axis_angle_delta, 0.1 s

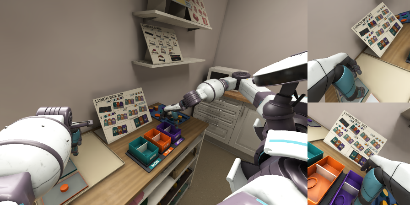R 635 -146 112, 6 2 -100, 100 7 6, 85, tips 21 -13 152, 22 130 153, 8 54 93. L 754 410 155, 0 0 -100, -92 39 0, 44, tips 22 -26 153, 34 -90 155, 9 -90 154. Base. Camera 178 552 628, 60 -69 -41, -73 -68 7

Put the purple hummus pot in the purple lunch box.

right position: 0.9 -0.5 1.3; rotation: 0.00 0.00 1.00 1.0; gripper: 7.3; thumb: 0.0 1.1 0.2; index: -0.1 -0.5 0.2; middle: 0.0 0.0 0.1
left gripper: 4.4; thumb: 0.0 0.0 0.0; index: 0.0 0.0 -0.1
base: 0.0 0.0 0.0
